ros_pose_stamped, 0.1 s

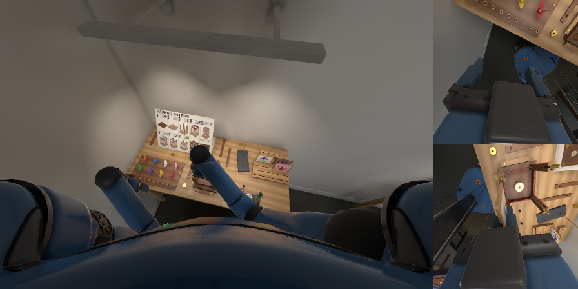R 370 76 256, 3 4 -100, 97 -22 3, 8. L 292 397 254, 9 8 -99, 0 -100 -8, 94. Base. Camera 100 1 965, 54 0 -84, 0 -100 0
right_pose: {position: {x: 0.3699, y: 0.0758, z: 0.2555}, orientation: {x: -0.782, y: -0.623, z: -0.025, w: 0.003}}
right_gripper: {position: 0.0076}
left_pose: {position: {x: 0.2924, y: 0.3966, z: 0.2539}, orientation: {x: -0.998, y: 0.001, z: -0.043, w: 0.038}}
left_gripper: {position: 0.0940}
base: {forward: 0.0000, left: 0.0000, turn_left: 0.000}

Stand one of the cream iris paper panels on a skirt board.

right_pose: {position: {x: 0.3725, y: 0.0773, z: 0.2423}, orientation: {x: -0.782, y: -0.623, z: 0.000, w: 0.001}}
right_gripper: {position: 0.0000}
left_pose: {position: {x: 0.2924, y: 0.3958, z: 0.2541}, orientation: {x: -0.998, y: 0.001, z: -0.043, w: 0.038}}
base: {forward: 0.0000, left: -0.0001, turn_left: 0.000}
